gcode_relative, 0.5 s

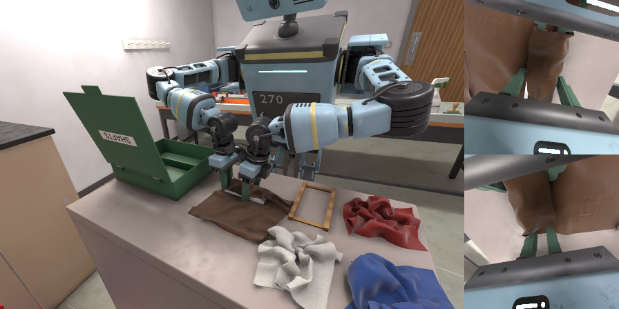R 433 -92 17, 0 0 -100, 100 -7 0, 19. L 437 -2 16, -2 -17 -99, -100 9 0, 62. Base. Camera 946 226 420, -78 -44 -44, -47 88 -5

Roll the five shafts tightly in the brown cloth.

T1 G91 G1 X0.5 Y2.0 Z-0.1 A0.0 B0.0 C0.0 S19.3
T2 G91 G1 X0.2 Y-0.1 Z0.1 A-0.2 B-0.1 C-0.1 S58.9
